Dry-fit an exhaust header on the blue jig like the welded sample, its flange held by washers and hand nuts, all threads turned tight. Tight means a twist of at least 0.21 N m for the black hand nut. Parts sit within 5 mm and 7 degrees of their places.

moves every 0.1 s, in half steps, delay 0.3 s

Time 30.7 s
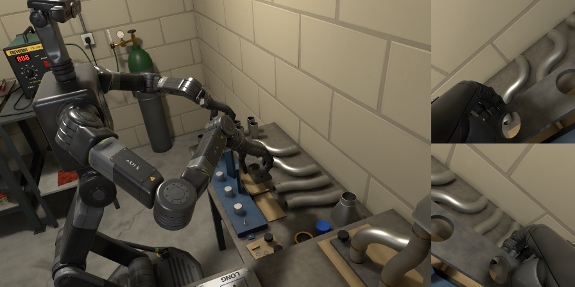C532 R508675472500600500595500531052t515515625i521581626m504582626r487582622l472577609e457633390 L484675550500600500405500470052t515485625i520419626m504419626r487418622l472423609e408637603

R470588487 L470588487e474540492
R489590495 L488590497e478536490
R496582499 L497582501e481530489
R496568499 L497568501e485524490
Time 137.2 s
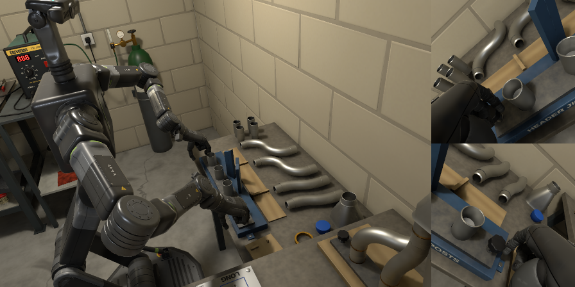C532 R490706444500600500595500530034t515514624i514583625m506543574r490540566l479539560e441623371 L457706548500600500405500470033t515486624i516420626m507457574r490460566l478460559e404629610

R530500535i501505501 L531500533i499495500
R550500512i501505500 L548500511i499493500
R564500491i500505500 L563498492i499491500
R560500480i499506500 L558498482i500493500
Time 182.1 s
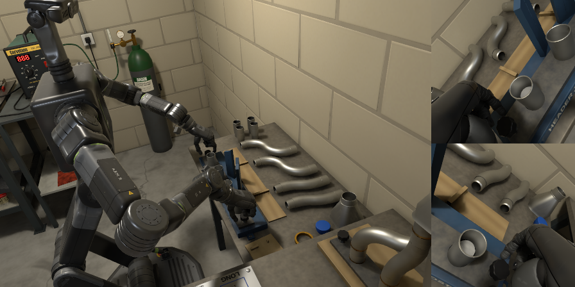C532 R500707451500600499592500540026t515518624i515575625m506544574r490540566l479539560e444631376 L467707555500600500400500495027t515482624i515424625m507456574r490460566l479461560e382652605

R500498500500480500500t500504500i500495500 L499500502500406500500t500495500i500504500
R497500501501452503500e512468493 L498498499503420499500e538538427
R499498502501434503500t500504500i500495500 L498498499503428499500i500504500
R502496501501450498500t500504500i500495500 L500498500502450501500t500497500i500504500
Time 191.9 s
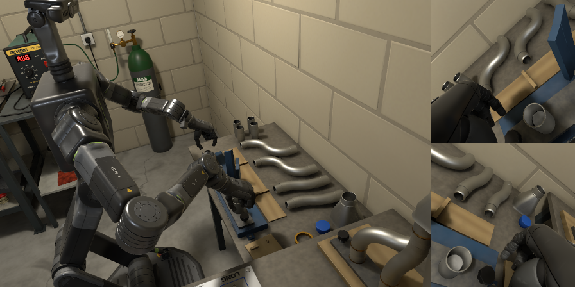C532 R500696452500600501599500514026t515518624i515575625m507543574r490541566l478539559e445630376 L469696551500600500403500478026t515482624i515425625m506457575r490460566l479461560e387655601

B547501501
B546501501
B538501501
B523501500
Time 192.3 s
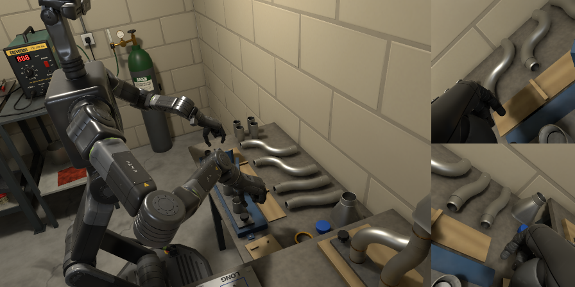C532 R515697457500600501599500514026t515518624i515575625m507543574r490541566l478539559e461630382 L484696557500600500403500477026t515482624i515425625m506457575r490460566l479461560e402655605

B508500500
hold
hold
hold
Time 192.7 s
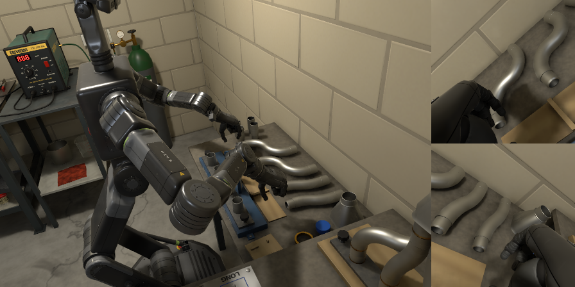C532 R527697462500600501599500515026t515518624i515575625m507543574r490541566l478539559e471630385 L495696561500600500403500477026t515482624i515425625m506457575r490460566l479461560e412655610

hold
hold
hold
L497498501
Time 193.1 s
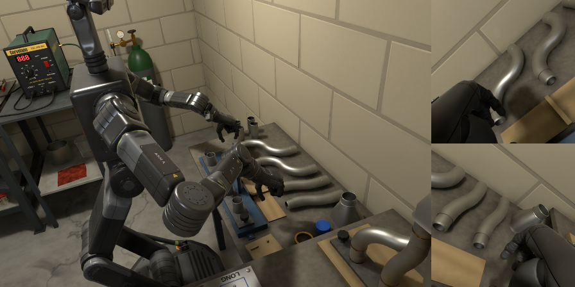C532 R525696461500600501599500515026t515518624i515575625m507543574r490541566l478539559e471630385 L494696560500600500403500477026t515482624i515425625m506457575r490460566l479461560e412655609

hold
hold
hold
Ri500501500
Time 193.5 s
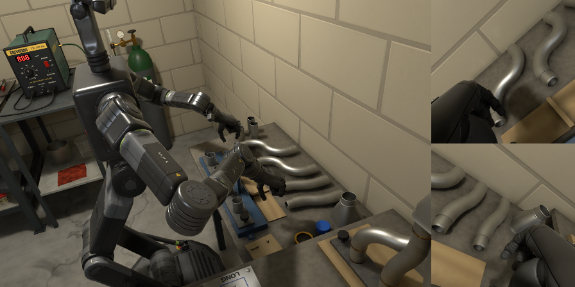C532 R526696461500600501599500515026t515518624i515575625m507543574r490541566l478539559e471630385 L494696560500600500403500477026t515482624i515425625m506457575r490460566l479461560e412655609

Rt500495501i500506501m499500506r500499502
Rt500485502i502517502m498507526r500497515l502497508
Rt500476500i504524500m498532545r498516544l500503531
Rt500475498i506522498m498556543r495550553l496530547
Ri504514497m497550524r498563538l492562536
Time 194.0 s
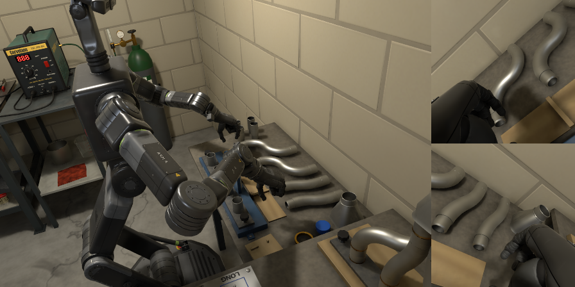C532 R526696461500600501599500515030t515516625i515579626m506543578r490540567l478539560e471630385 L494696560500600500403500477026t515482624i515425625m506457575r490460566l479461560e412655609

Rm501534506r499552513l491559513
Rm501515499r501522500l497535496
Rr500510498l500514494
Rm500503500r500504499
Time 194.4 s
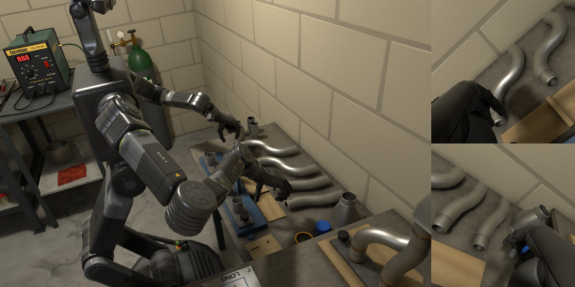C532 R525696461500600501599500515096t515489623i521604624m503596626r487590623l473581610e471630385 L494696560500600500403500477026t515482624i515425625m506457575r490460566l479461560e412655609

hold
hold
hold
hold
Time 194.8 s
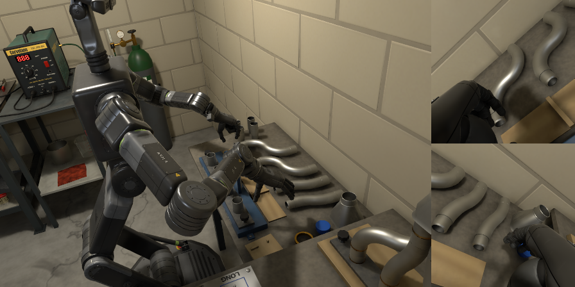C532 R526696461500600501599500515096t515488623i521605624m504607625r487607622l472603603e471630385 L494696560500600500403500477026t515482624i515425625m506457575r490460566l479461560e412655609

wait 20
R501492520t500509501i500490501m500495500r500495500l500496502 L489488505
R505488539t500514501i500485501m500489500r500489500l500491504 L476480510502498501500
R506488562t500515501i500485501m500489500r500488500l500490505 L460480519
R506494579t500512500i500487500m500488500r500488500l500489503 L450486524502498501500
R508498598499500502500t500511500i500494500m500488500r500488500l500495501 L444492529
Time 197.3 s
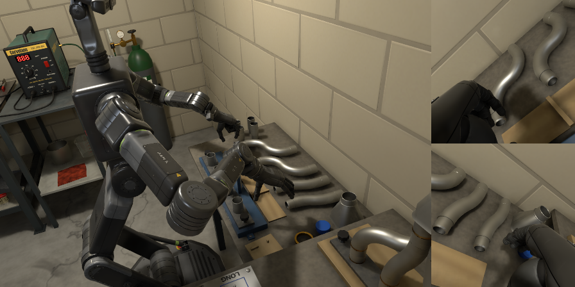C532 R526695464500600501599500515088t515496624i521596625m504601625r487601622l473597606e473632388 L492694561500600500403500477026t515482624i515425625m506457575r490460566l479461560e411655610

R509502608496500502500t500506500i500495500m500488500r500488500l500495500 L444496532500502500500
R510502616496498502500t500505500i500496500m500495500r500495500l500497500e552538605 L451496529498502499500
R510504616496496502500m500495500r500496500e545530608 L461494525
R509506618497494501500t501509500i500495500m500498500e539524609 L477494513
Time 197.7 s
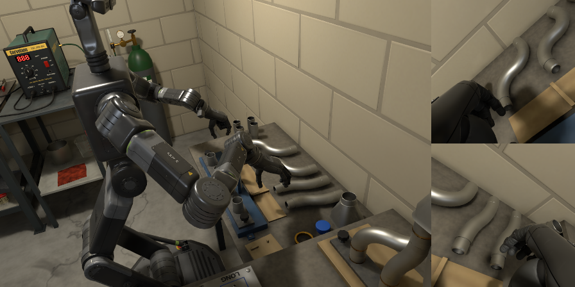C532 R528695482499600500599501514061t515510624i521585625m504586625r487586622l473587609e481641402 L482692566500600501403500476026t515482624i515425625m506457575r490460566l479461560e402651616

R509508615498494499500t500501500i500499500l500499500
R509508615501492496500t500508499i500496500m500497499
R507508614502490494500t500497500i500501500m500499500
R505510613503488492500t500497500
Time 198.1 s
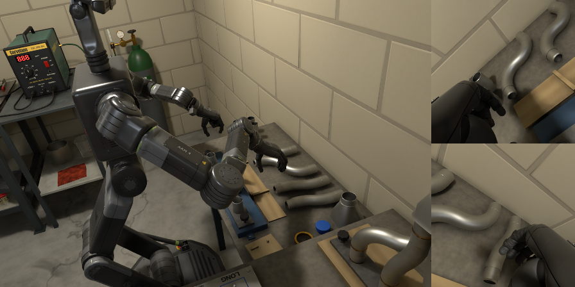C532 R530697506498600498598502518050t515516624i521580625m504582626r487582622l473584609e489646424 L476692569500600500403500477026t515482624i515425625m506457575r490460566l479461560e396647619

R505510613504486491500e503504594
R505510613506484487500e500500592
R504510612507484486500e495500589
R502516608507482486500e487502586
